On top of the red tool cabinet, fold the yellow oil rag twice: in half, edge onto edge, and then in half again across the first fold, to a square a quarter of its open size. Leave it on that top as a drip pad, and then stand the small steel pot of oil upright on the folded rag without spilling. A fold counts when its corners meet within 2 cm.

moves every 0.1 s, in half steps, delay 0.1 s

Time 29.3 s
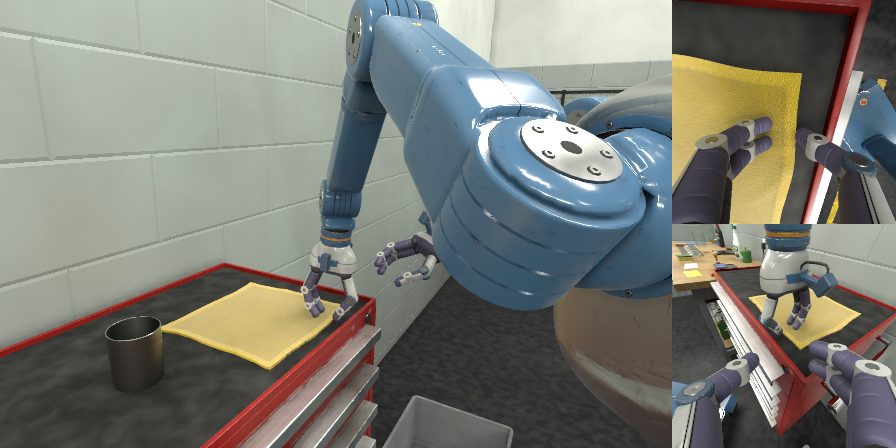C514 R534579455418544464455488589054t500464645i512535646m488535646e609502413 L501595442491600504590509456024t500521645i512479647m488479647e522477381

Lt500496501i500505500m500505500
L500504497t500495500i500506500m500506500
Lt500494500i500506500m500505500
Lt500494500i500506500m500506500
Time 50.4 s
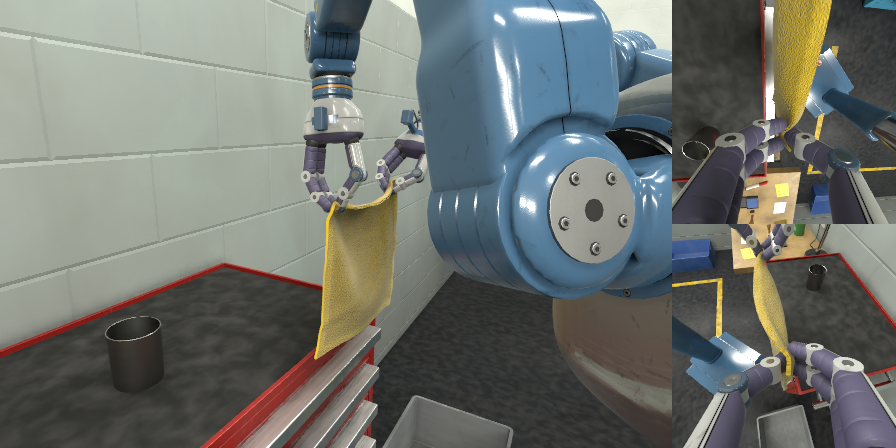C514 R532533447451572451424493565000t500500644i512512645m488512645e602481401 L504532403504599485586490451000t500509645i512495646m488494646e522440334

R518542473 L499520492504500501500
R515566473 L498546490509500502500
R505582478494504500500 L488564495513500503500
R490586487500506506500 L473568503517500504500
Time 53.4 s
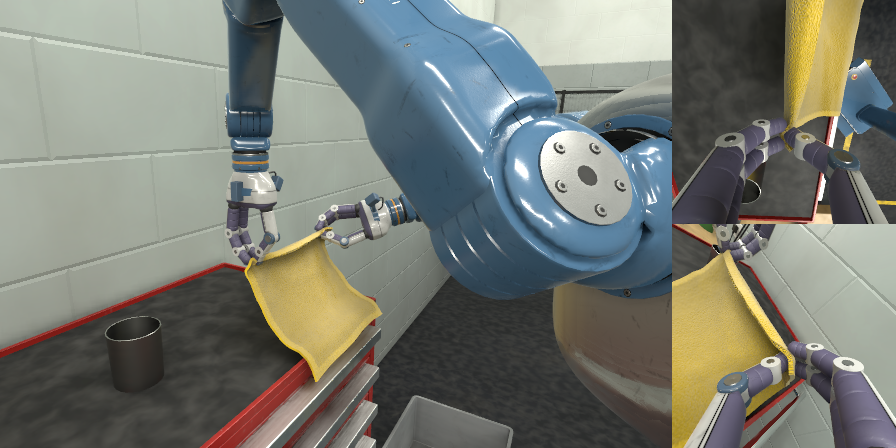C514 R498561466405530491472432568000t500500643i512512645m488512645e596508406 L469559421500600500587500450000t500509645i512495647m488494646e492459348

R515486473 L499472492
R513488472 L499474492
L499482492
R512508476
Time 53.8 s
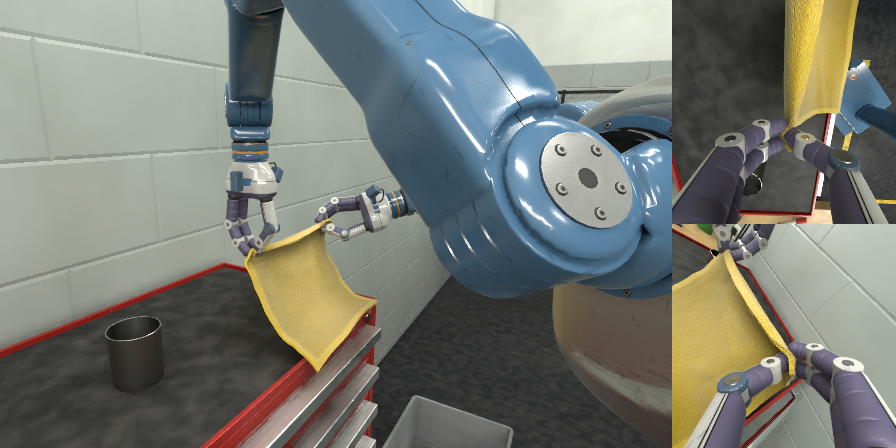C514 R498557466405529491473432568000t500500643i512512645m488512645e596504405 L469555421500600501587500450000t500509645i512495647m488494646e493457347

hold
hold
R514512475
hold
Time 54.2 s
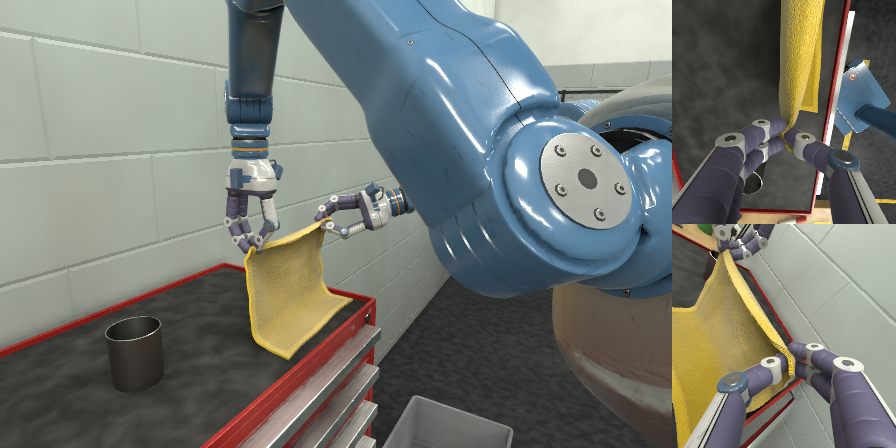C514 R498556466405530491472432568000t500500643i512512645m488512645e596504405 L469554421500600500587500450000t500509645i512495647m488494646e493457346

hold
hold
hold
hold
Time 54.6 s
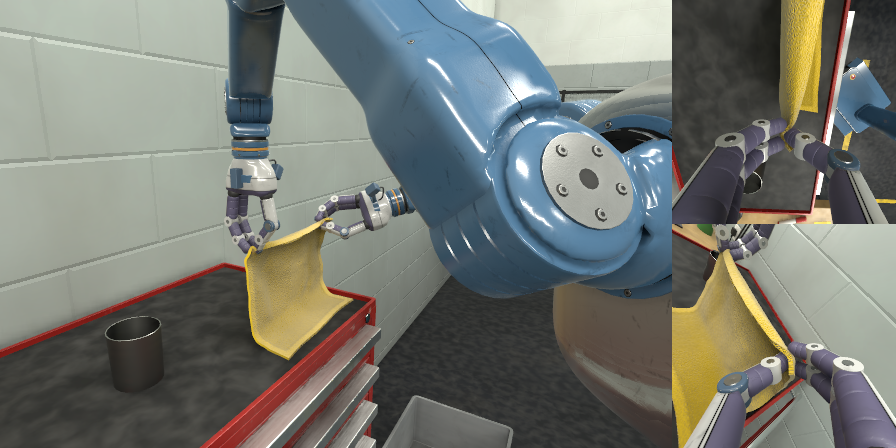C514 R498556466405529491472432568000t500500643i512512645m488512645e596504405 L469554421500600500587500450000t500509645i512495647m488494646e493457346

hold
hold
hold
hold
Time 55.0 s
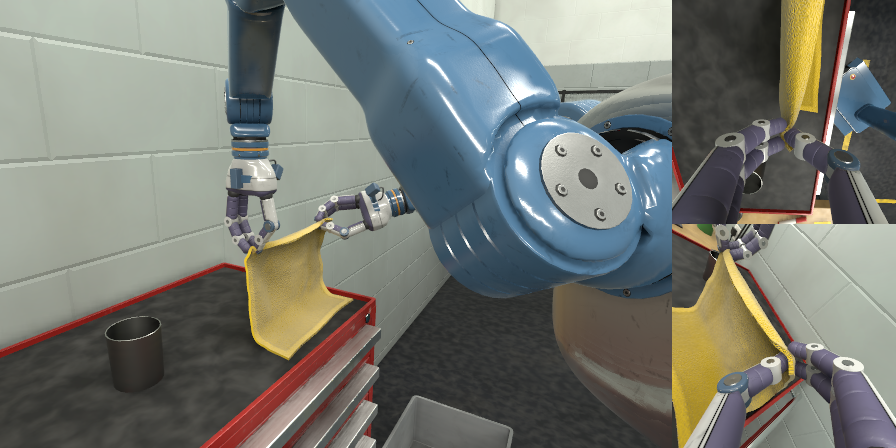C514 R498556466405529491472432568000t500500643i512512645m488512645e596504405 L469554421500600500587500450000t500509645i512495647m488494646e493457346

hold
R511532478502504501500 L495520496
R506554481506508508500 L493544499
R500572484511510515500 L490562502
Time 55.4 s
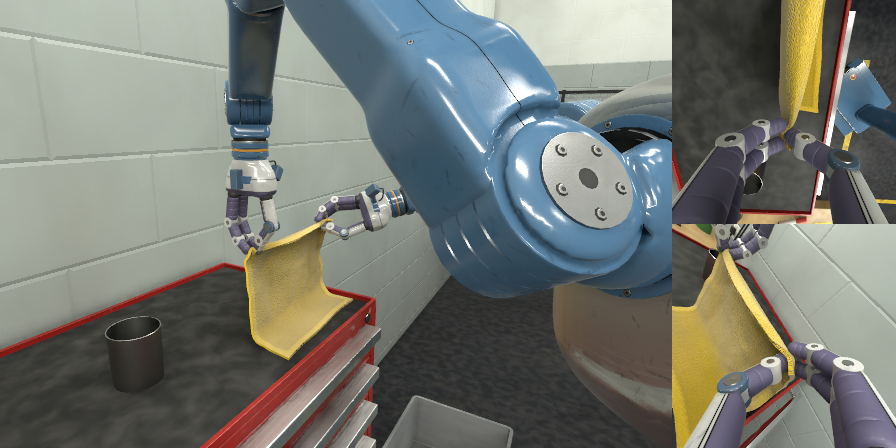C514 R498558466405529493474431567000t500500643i512512645m488512645e596504405 L469556421500600500587500450000t500509645i512495647m488494646e493458347

R502580486514512515500 L492572503
R510576482509510505500 L505574497503498505500
R520556477499506492500 L520566486504496511500
R528538471489500480500 L532550475507494514500
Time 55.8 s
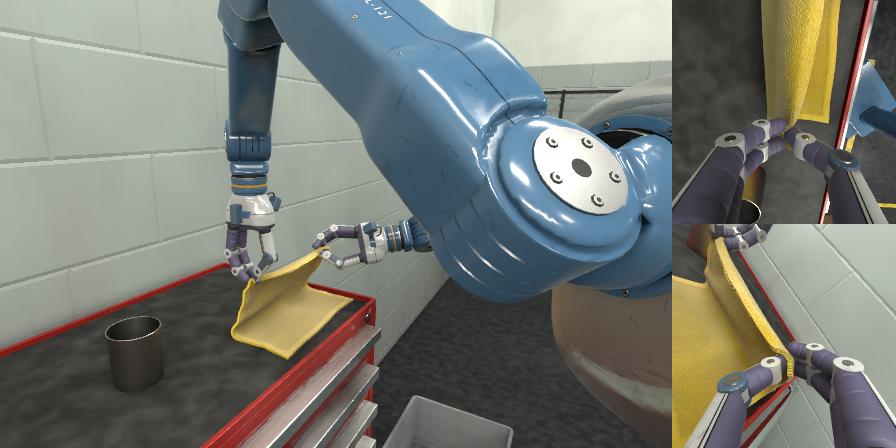C514 R496574468402521502485423562000t500501643i512512645m488512645e595516406 L468571423499600501587501450000t500509645i512495647m488494646e491464354

R531526466484498473500 L539540470508494515500
R534520466481496470500 L539534470508496515500
R531522466481496470500 L538534472508496515500
R530524471484498473500 L532532475505496512500
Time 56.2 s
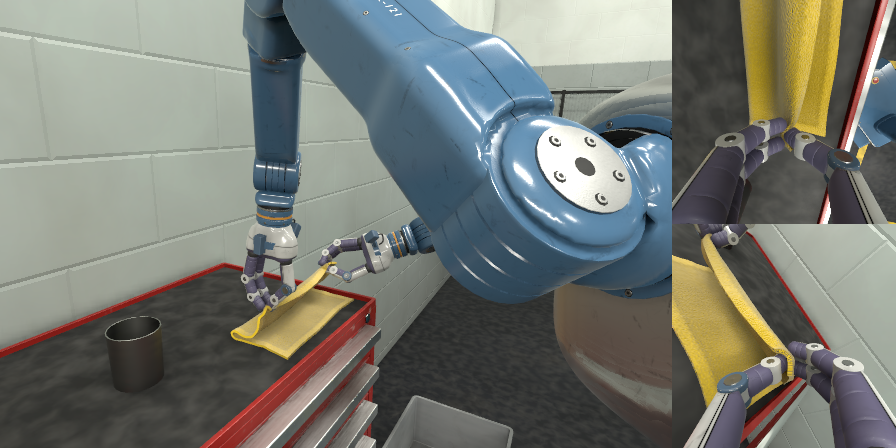C514 R501582465407538499472433569000t500500643i512512645m488512645e596514406 L476581419488599506588513454000t500509645i512495647m488494646e495463356

R528524471487498478500 L525530477503496508500
R525522471490498481500 L518528479
R526524470493498484500 L515528479
R525524468495496488500 L514528480502500501500
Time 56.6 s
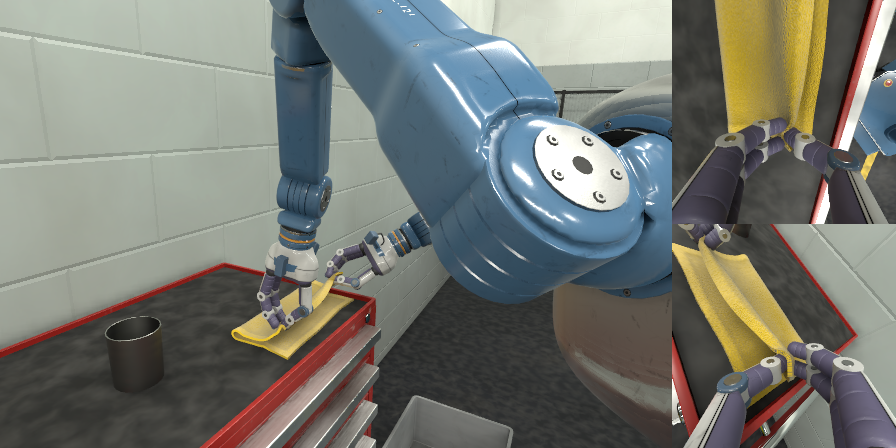C514 R505588464415553494461445574000t500500643i512512645m488512645e596512406 L482588416482598509588520456000t500508645i512495647m488494646e500462361

R523524470495496490500 L512526484
R519516474497498492500 L506516487
hold
hold
